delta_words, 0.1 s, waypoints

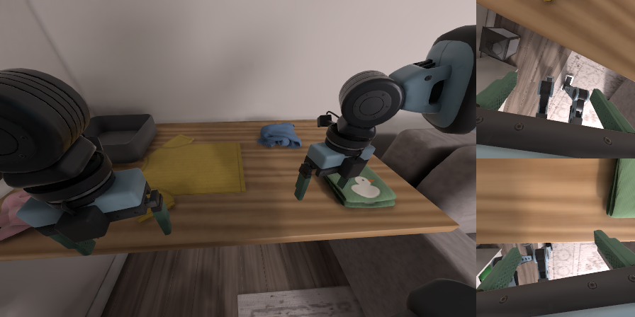R 198 287 249, 0 100 0, 96 0 27, 110. L -183 266 128, 0 100 0, 96 0 27, 110. Base. Head -16 38. Camera 1165, 0 62 78, 100 0 0

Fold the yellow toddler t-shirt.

R right 1 near 1 L right 1 up 1 near 1 tipaway 0 B524516484
